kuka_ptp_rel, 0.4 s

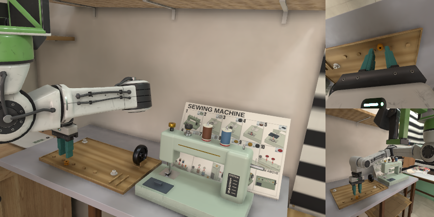R joints 10 88 -105 122 81 -79 107, 666 307 61, 0 0 -100, -12 99 0, 31. Torso joints 416. Base. Camera 126 -556 540, 78 57 -27, 60 -79 6

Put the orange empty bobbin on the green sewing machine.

PTP_REL {A1 -0.77, A2 -2.46, A3 -3.76, A4 -2.06, A5 -3.76, A6 2.23, A7 -0.20}
SET_torso({t1 3.8})
